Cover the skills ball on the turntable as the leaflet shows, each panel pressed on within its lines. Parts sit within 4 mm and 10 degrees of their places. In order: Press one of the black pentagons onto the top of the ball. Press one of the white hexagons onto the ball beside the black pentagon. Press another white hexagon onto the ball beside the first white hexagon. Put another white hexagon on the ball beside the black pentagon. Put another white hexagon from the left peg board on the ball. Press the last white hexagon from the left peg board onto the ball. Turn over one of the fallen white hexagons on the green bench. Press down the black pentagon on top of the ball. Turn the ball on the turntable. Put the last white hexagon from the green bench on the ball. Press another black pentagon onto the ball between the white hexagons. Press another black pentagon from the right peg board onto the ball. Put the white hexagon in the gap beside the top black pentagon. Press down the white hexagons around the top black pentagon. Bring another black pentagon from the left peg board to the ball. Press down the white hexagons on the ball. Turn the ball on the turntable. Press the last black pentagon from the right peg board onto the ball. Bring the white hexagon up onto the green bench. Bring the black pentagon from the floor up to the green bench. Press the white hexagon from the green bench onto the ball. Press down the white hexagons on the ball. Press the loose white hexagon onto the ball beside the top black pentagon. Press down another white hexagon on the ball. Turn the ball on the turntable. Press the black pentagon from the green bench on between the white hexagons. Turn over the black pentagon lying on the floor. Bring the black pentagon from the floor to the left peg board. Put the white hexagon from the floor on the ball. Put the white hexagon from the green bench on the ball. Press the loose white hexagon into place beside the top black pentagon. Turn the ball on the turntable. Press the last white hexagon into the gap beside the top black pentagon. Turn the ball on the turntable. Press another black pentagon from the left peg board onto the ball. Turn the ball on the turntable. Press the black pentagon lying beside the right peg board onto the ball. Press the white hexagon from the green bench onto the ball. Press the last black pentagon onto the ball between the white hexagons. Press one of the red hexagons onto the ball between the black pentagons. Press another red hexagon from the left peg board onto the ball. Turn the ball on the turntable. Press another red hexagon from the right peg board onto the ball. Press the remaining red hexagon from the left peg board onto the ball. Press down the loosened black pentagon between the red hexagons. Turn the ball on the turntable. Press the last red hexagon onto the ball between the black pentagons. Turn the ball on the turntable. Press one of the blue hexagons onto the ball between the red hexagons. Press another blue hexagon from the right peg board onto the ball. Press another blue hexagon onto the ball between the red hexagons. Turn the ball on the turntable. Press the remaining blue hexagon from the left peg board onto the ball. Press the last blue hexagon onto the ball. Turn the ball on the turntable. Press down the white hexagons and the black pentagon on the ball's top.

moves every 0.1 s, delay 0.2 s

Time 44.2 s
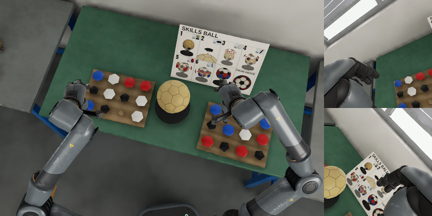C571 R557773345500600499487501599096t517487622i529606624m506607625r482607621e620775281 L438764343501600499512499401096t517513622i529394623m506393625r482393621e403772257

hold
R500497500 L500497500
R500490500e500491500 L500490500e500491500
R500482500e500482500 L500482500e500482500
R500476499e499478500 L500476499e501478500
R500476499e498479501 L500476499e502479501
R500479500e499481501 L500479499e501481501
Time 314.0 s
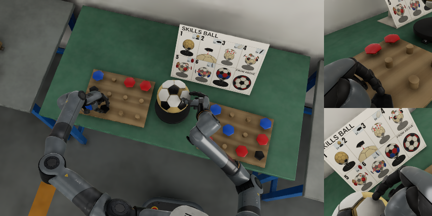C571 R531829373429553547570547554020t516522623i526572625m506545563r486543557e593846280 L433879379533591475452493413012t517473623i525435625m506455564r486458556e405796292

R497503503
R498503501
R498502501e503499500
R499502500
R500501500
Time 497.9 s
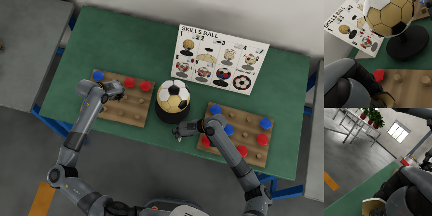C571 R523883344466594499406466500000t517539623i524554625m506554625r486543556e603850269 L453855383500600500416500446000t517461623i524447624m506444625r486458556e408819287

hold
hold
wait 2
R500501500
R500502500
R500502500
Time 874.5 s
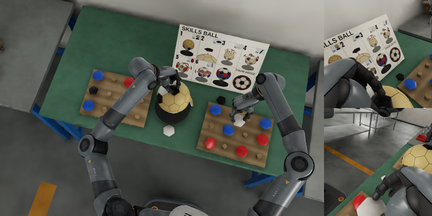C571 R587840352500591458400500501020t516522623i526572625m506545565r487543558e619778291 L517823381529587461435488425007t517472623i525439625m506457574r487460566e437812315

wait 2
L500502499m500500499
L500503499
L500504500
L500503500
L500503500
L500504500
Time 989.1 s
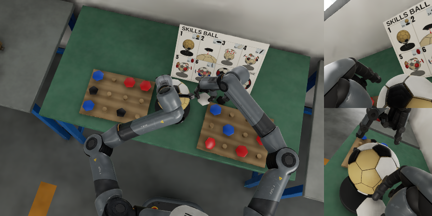C571 R549836375499597477410509542020t516521623i526571625m506544563r486543556e611792298 L509823378505600503524502403060t517507623i528404627m506456575r487460567e441816315

R482483488505475493500t501507499i499493499 L470511492502490496500t500490500i499507499
R482485487505475493500 L471514492502491496500t500488500i499510500
R482486487505475493500 L471515492502491496500t500489500i499512500
R482487488505475493500i500494499 L471516492501491497500t500490500i499512500e478508479
R482488488505475493500t502506499 L472516492501492497500t500493500i499512500
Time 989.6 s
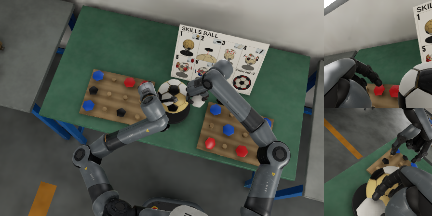C571 R540827369520598492402520497020t516522623i526571625m506544563r486543556e602786303 L492829374513599509543503410035t517488624i527417625m506456575r487460567e429824306

R483489488505475492500e482489505 L473518492501492497500t500494500i500505500
R483491488505475492500e482487504 L473519493502492497500t499500500i500505500
R484492489505476493500 L473519494502492497500t500498500
R484493490504476493500t501505499m500500501 L474520494501492497500t500499499i500505499m500500499r500500499
R486495491504475493500r500499501 L475520494501492497500t501491498i499509498m500500497r500500498
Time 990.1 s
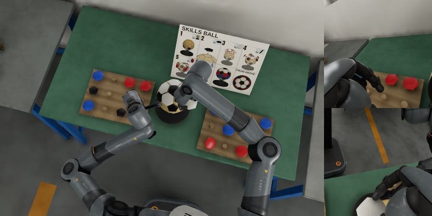C571 R531821363532594515418535455020t516521623i526571625m506544563r486543556e592780305 L477838370518597515557502418020t517479624i526429625m506456575r487460567e417829293

R487497492505475493500 L475521494502492497500t500498500i500499500m500500499r500500499
R487498493505475493500 L476522495502492497500i500497501m500500501r500500501
R489500495505475493500 L476523495502492497500
R490502497505475493500e492495500 L477524496502492496500r500500501
R492503498505476493500 L478525496502491496500
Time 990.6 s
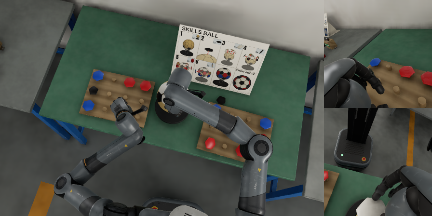C571 R523818360531587539453549427020t516521623i526571625m506544564r487542557e584778307 L463850368521596520569500428016t517476623i525431625m506456574r487460566e410834279

R494505500505475493500 L480526497502490496500
R496507502505475493500 L482527499502490496500e499507484
R498508504505477494500 L486526501502490496500e501507488
R499509506504480495500 L490524502502490496500e504509492
R501510507503484496500 L495520503502492497500
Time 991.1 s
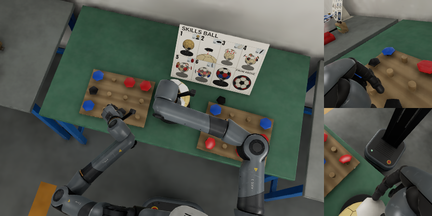C571 R519821361518579559497560420020t516521623i526571625m506544564r487542557e581777307 L452864367525593528581496441016t517477624i526431625m506456575r487460567e408838266

R502510508503487496500 L499515504501495498500
R503510508502492497500 L500511504
R503509507501496499500 L501507503
R502505505 L501503502
hold
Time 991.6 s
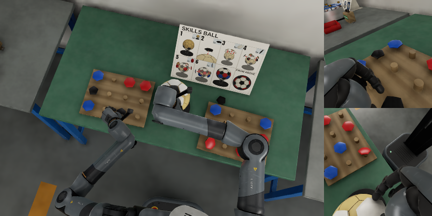C571 R520826365508575566521563426020t516521623i526571625m506544564r487542557e582779307 L450873369525591532586493450016t517477624i526431625m506456575r487460567e410842264

hold
hold
hold
R504504501501499502500 L502505504
R507508502502499504500 L503509507500502500500
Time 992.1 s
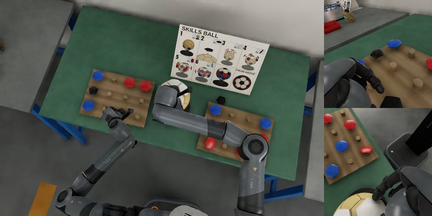C571 R520827366508574566521564426020t516521623i526571625m506544564r487542557e582779307 L450874369526591532586494450016t517477624i526431625m506456575r487460567e411842265

R507510503501499504500 L504510508
R506508504501500503500 L504510507500502500500
R502506503 L501508504
R499504502 L500506501
R498503501 L500505499
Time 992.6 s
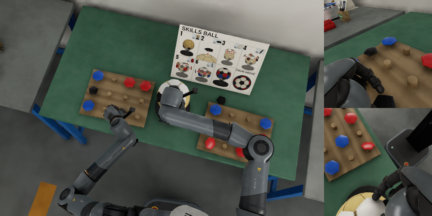C571 R523831368503573568518567428020t516521623i526571625m506544564r487542557e587782307 L452878373526591531585493448016t517477624i526431625m506456575r487460567e412843267

R499502501 L500504499
L500502500
hold
Lt500499500i500501500
Lt500493499i499507499m500500499r500500499
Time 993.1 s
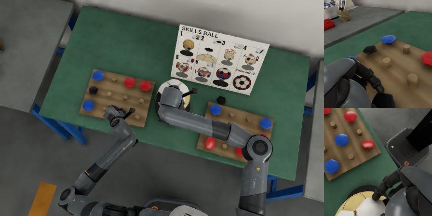C571 R522832368503573568518567428020t516521623i526571625m506544564r487542557e586783307 L452880373526591532585494448016t517477624i526431625m506456575r487460567e413844266

R500501501 L500501500t501487497i499513496m500500497r500500497
Lt501483496i499516495
Lt501487497i499511497m500500497r500500497
Lt502483495i499515495m500500497r500500497
Rt501508498i499493498m500500499r500501499 Lt502482495i499516495m500500497r500500497
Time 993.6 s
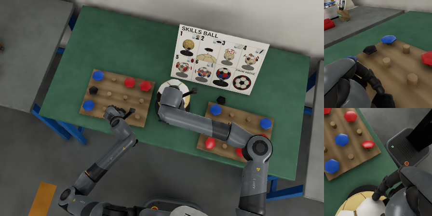C571 R522832368503573568518567428020t516521623i526571625m506544564r487542557e586783307 L452880373526591532585494448012t517474623i525434624m506456572r487460564e413844266

Rt501510498i499491498 Lm500500497r500500497
Rt501512498i499489497 Lt502483496m500500497r500500497
Rt501511498i499490498 L499502500500500500500t502484496i499515495m500500497
Rt502513498i499488497 Lt502485496i499513495m500500497r500499497
Rt502515497i499487496 Lt502487496i499512496m500500497
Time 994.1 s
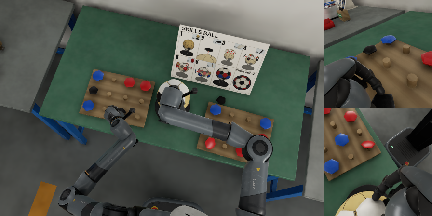C571 R522832368503573568518567428021t516521623i526571625m506544563r486543556e586783307 L452880373527591532585494448012t516474623i525434625m506456568r487460560e413844267

R500500501499498502500t502513498i499489497 Lt502488497i499511497
R501500501498496504500t501509498i499492498 Lt502487497i499512497m500499498r500499499
R502500501496494507500t501507499i499494499e512500497 Lt502485496i499513496
R503500502495493508500t501503500i500498500m500500501r500499501 Lr500498499
R502500502497494506500t501502500m500500503r500499502 Lt502487497i499512496
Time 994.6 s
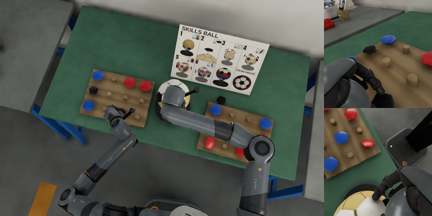C571 R522832368497574567518566427020t516521623i526571625m506544563r486543556e588783307 L452880373527591532585494447012t516474623i525434625m506455564r487458557e413844266

R501501501498497503500m500500504r500499503 Lt502488497i499511496
Ri500499500m500500504r500499503 Li499510497
R499501501500500500500t501501500m500500503r500499503 Lt501489498
Rm500499503r500499503 Lt501487497i499511497
Li499512496
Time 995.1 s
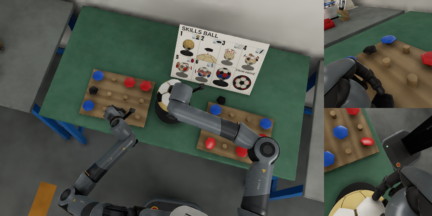C571 R523832368486577563518564426021t517521623i526571625m506544568r487542560e592784306 L452880373527591532585494447013t516474623i525434625m506455563r486457556e413844266

Rt500501500i500501500m500500502r500500502
Rt501500500m500500503r500500503 Li499511497
R500501500t500499500i500502500m500500504r500499504
Rm500500504
Rr500500502
Ri500501500
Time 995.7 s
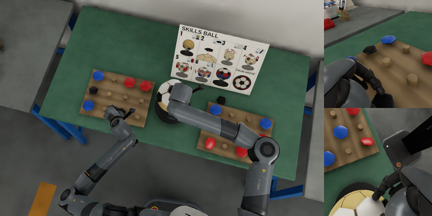C571 R523832368486576563518564426021t517520624i526571625m506543573r487541565e592784306 L452880373527591532585494447012t516474623i525434625m506455563r486457556e413844266

Lt502489498i499510497
Ri500501500
Li499509497
R499501502 Lt501490498
Lt501491498i499508498
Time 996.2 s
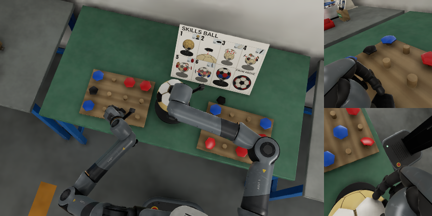C571 R523832368486576563518564426022t517520624i526573625m506544575r487540567e592784306 L452880373527591532585494447012t516474624i525434625m506455563r486457556e413844266

hold
Rt500499500i500499500
hold
Lt501492498i499507498
R499502501 Lt501493498
R499503502 Li500506498
R498504503 Lt501492498
R498504503 Lt501490498i499509497
R498505504 Lt501487497i499512496
R498506505 Lt502484496i499515495
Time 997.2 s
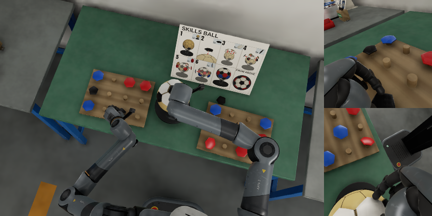C571 R523832368487576563518564426023t517519623i526573625m506544575r487540567e592784306 L452880372527591532585494447013t517474623i525434625m506455563r486457556e413844266

Rt500500501
Rm500500499
Rt500501500r500500499
Ri500499500
R498506504m500500499 Lt501486497i499514496
R498505503
R499503503i500500501m500500501
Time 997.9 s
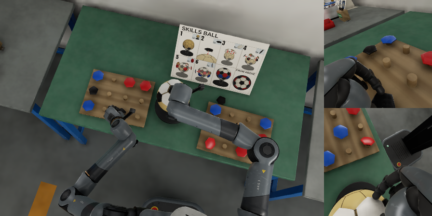C571 R523832368487576563518565426022t517520624i526573625m506544574r487540566e592784306 L452880372527591532585494447012t517473623i525434625m506455563r486457556e413844266

R499502502t500500501r500500501 L499502501t501488497i499512496
R499501501t500499500 Lt501490497i499510497
Lt501492498i499508498
Li499507498
Ri500501499 Li499508498
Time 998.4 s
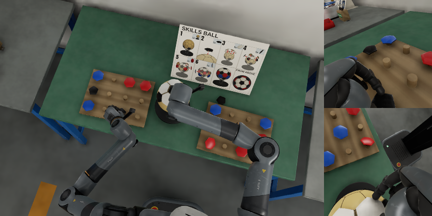C571 R523832368487576563518564426023t517519624i526573625m506544575r487540566e592784306 L452880372527591532585494448012t516474624i525434625m506455563r486457556e413844266

Lt501490498
Li499509498
R499501501
Rt500501500
R500500501m500500499r500500499 Lt501492498i500507498
R500500500 Lt501493498i500505498
R500499500m500500498 Lt501494499m500500501r500501501
R500498499r500500499 Li500504499m500501502r500501502
Lt501491498i500508498
Lt501485496i499512496
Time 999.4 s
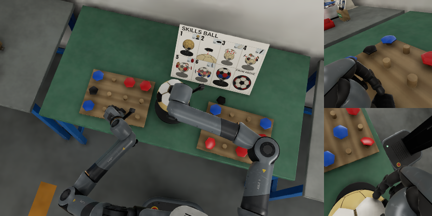C571 R523832368486576563518564426023t517520623i526574624m506544574r487540566e592784306 L452880373527591532585493447013t517474623i525434625m506455564r486457556e413844266

Rt500499500m500500502r500500502 Li499513496m500499499r500500499
Rt500501500m500500501r500500501 Li499512496
Rt500499500m500500502r500500501 Lt502487497
R500499500 Lm500500499
R501498499 Li499511497
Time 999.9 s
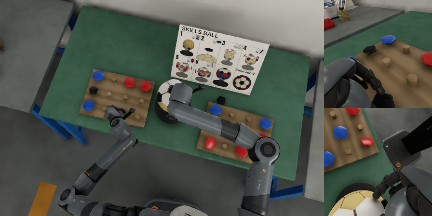C571 R523831368486576563518564426023t517520623i526574624m506544574r487540566e592784306 L452880373527591532585493447013t516474623i525434625m506455564r486458557e413844266

R502497498 Lr500499500
R502496497
R501494497499502500500
R501492497498504501500 Lt501489497i499510497
R501492498497507502500 Li499509497
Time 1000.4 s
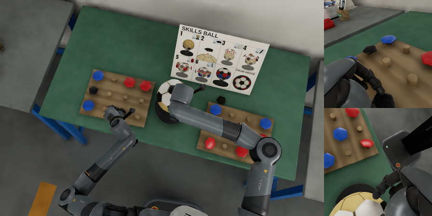C571 R524830367487577563518564426023t517519623i526574624m506544575r487540566e594783305 L452880373527591532585493447013t516474623i525434625m506455564r486457557e413844266

R500493500496512503500t500496500i500504500 Lt501490498
R498493501494516505500t500490500i501509500
R497493503493519506500t500485500i501514500 Lt501489497i499510497
R497493505492522506500t500483500i502517500 Lt501487497i499511497
R496492507491524507500t500483500i502516500e489496502
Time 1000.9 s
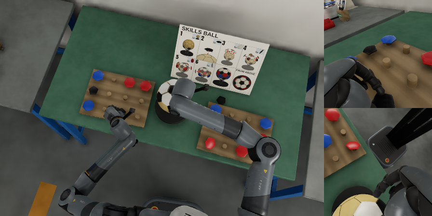C571 R524825366495581559497558419032t517513623i527580624m506544575r487540566e592782305 L452880373527591532585494448013t516474623i525435625m506455564r486457557e413844266

R495493508491524508500 Li499512497
R494494510491524508500
R494496511491524507500
R493496511491524507500 Lt501489498i499509497
R493497512492524507500 Lt501491498i499507497
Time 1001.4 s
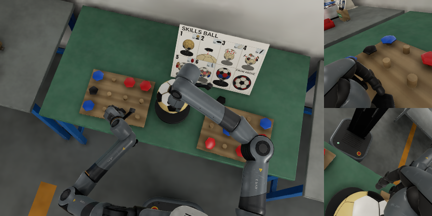C571 R522822370507590543453541422061t517494623i528598625m506544575r487540566e586781307 L452880373527591532585494448012t516474623i525435625m506455564r486457557e413844266

R494499512492524507500 Lt501492498i499506498
R494500512491524508500 Lt501493498
R494501512491524508500e493500501 Lt501490498i499509498
R494502511492524507500e497499500 Lt502486497i499513496
R496503510492524507500 Lt502484496i499514495
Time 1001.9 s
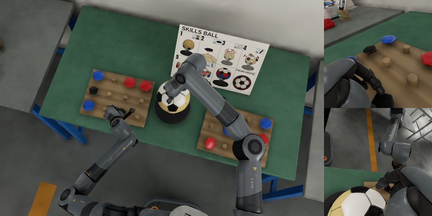C571 R518821376509597522417520448061t517494623i528598625m506544575r487540566e579783308 L452880373527591532585494447013t516474623i525434625m506455564r486457557e413844266

R497504508492522507500 Lt502485497i499513496
R498504507493519506500 Lt502487497i499512496
R499505505495515505500 Li499511497
R499505504496512504500 Lt502489497i499510497
R499505502497509503500 Li499509497
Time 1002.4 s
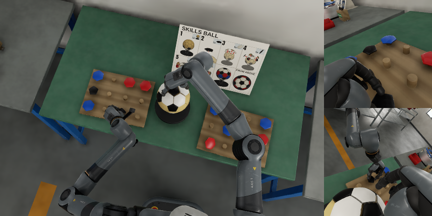C571 R516823379503600505401504484061t517494623i528598625m506544575r487540566e579784308 L452880373527591532585493447012t516474624i525435625m506455564r486457557e413844266

R499505501498506502500 Lt501490498i499508498
hold
Lt501489497i499509497
hold
hold
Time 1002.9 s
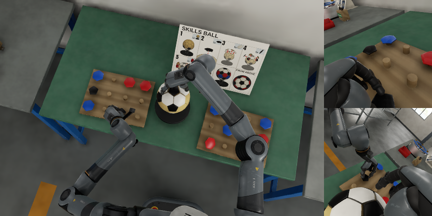C571 R516825380500600500400500496061t517494623i528598625m506544575r487540566e583787308 L452880373527591532585493447012t516474623i525434625m506455564r486457557e413844266

R499506505 Li499510497
R499511509500500499500 Lt502485497i499513496
R498513507 Lt502484496i499515495
R499511503 Lt502483496
R500510500 Lt502484496
R501510500500502500500i500500501 Li499514496
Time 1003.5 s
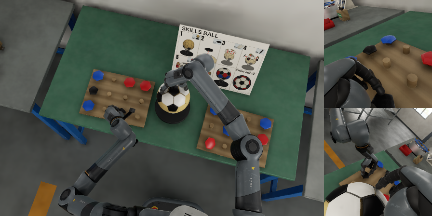C571 R515830383500600500400500496061t517494623i528598624m506544575r487540566e579788308 L452880373527591532585493447013t516474623i525434625m506455564r486457557e413844266

R501509501500510500500
R501507502500520500500t501503501e529501497 Lt502486496i499513496
R502506502500532500500t502505502i499495502 Lt502487497i499512496
R503506501500542500500t503506502 Lt502489498i499510497
R503506499500545501500i499493501 Lt501490498i499509497
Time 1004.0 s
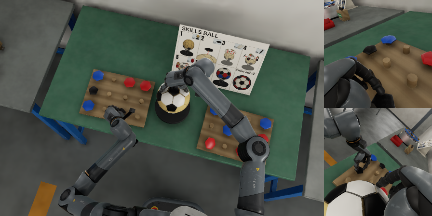C571 R516831383501600500401501517067t515490622i529603624m506544575r487540566e585789308 L452880372527591532585493447012t516474623i525434625m506455564r486457557e413844266

R502506499500545501500t503507502i499492501 Lt501491498
R501506499500544501500t504507502i499492501 Li499508498
R500506499500544501500t504508502i499491501
R500506498501545501500t505509502 Lt501490498i499509498
R500506498501546501500t505510503i499491502e485495505
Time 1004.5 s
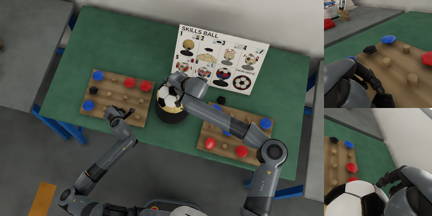C571 R517831382501600500446501584066t515490623i529602624m506544575r487540566e599782303 L452880372527591532585494447012t516474624i525434625m506455564r486457557e413844266

R499505498501547500500t506511503i499491502e475493507
R498505498500546500500t506512503i499491502e468495508 Lt501493498i499507498
R498506498500544500500t506513503i499491502 Lt501494499i499506498
R498506499501541500500t507514503i499490502 Lt501495499i500505498m500500501r500501500
R497506499501534499500t507515503 Lr500501501
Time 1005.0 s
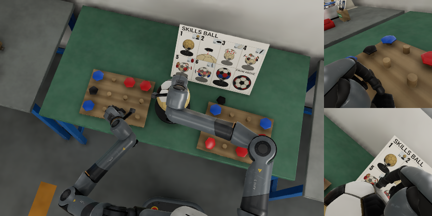C571 R518831381500600499528501596066t515490622i528600624m506544575r487540566e589778306 L452880372526591532585494447012t516473623i525434625m506455564r486457557e413844266

R497506500500526499500t508516503 Lt501492498i499507498
R497506501500515500500 Lt501488497i499511497
Rt508517503i499489502 Lt502485496i499515496
R498506502500502499500t509517504 Lt502484496i499516495m500500499r500499499
R498506502500501499500t509518504i499488503 Lt502485496i499515495
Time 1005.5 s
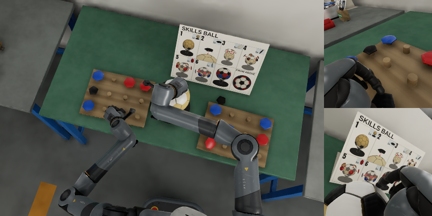C571 R518831380500600500568500573065t515491622i529601624m506544575r487540566e575780308 L452880372527591532585494447012t516473623i525434625m506455564r487458558e413844266

Ri499487503 Lt501491498i499510497
R498506503t508517504i499489503 Li499509497
R498504503 L500500502
R498501503t508515504i499490503 L499498502t501492498i499508498
R498497503t508514503i499491502 L499497502t501493498i499507498
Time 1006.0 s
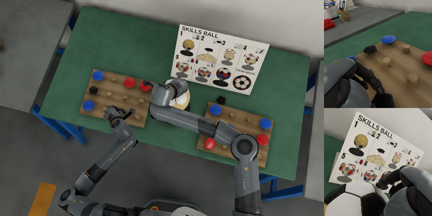C571 R518831380500600500568500573065t516491623i529601625m506544575r487540566e574780308 L452880372526591532585494448012t516473623i525434625m506455564r486457557e413844266

R498494503i499492502 L500496501
R499495501t505510502i500495501 L500494501
R501496500t502505501i500499500 L500493501
R502493500t499501501i500502500e500493499 L500490500e496495502
R502490501t498498499i501507498 L502487500501501500500
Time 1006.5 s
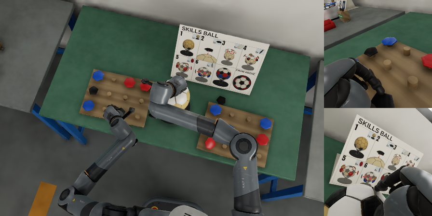C571 R517828381500600500568500573051t523501625i528594627m506544575r487540566e574779308 L451878373527591532585493448012t515473623i525434625m506455564r486457557e413843267

R502487501t495492498i501508498 L502485500501503501500
R502485500500499501500t495494498i500503499 L502483499502505502500
R504483500500498501500t495501498i499494499 L502481499504507503500
R506482501500497501500t497509499i499488500 L502480498505510504500
R509483502501495502500t499509499i499490499 L503481498505511504500
